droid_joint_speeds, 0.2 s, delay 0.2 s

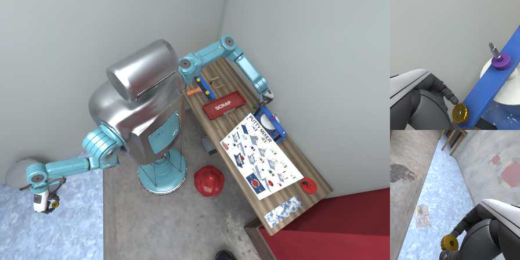R joints -11 -1 122 116 41 -95 -41, -104 -571 106, 0 1 -100, 42 -91 -1, 13, tips 15 27 124, 15 65 125, 7 45 63. L joints 90 87 -109 91 51 -52 75, 415 620 156, -1 0 -100, -63 -77 1, 30, tips 15 -16 125, 15 -77 126, 6 -44 75. Torso joints 421. Base. Camera 429 -267 1107, -23 41 -88, 79 61 8

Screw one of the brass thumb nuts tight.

[0.00, 0.00, 0.01, 0.00, 0.01, 0.00, 0.00, 1.00, 0.000, 0.000, 0.000, 0.000, 0.000, 0.000, 0.000, 0.000, 0.000, -0.12, -0.29, 0.11, -0.25, 0.25, -0.53, 0.70, 0.69, 0.000, 0.000, 0.000, 0.000, 0.000, 0.000, 0.000, 0.000, 0.000, 0.000, 0.000, 0.000, 0.00]
